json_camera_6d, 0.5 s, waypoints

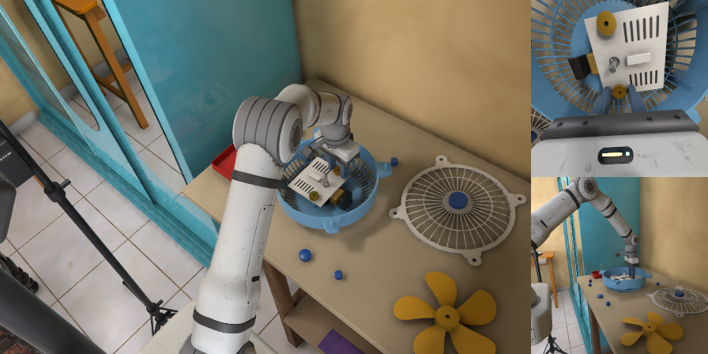R 191 -20 1306, 16 60 78, -67 -52 53, 32. Camera 1095, -16 -61 -78
{"arm": {"position": [0.191, -0.020, 1.306], "rotation": [-0.728, 0.608, -0.317, -0.667, -0.522, 0.533], "gripper": 0.032}}

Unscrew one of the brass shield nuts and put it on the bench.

{"arm": {"position": [0.191, -0.020, 1.307], "rotation": [-0.960, -0.090, 0.264, 0.228, -0.796, 0.560], "gripper": 0.032}}
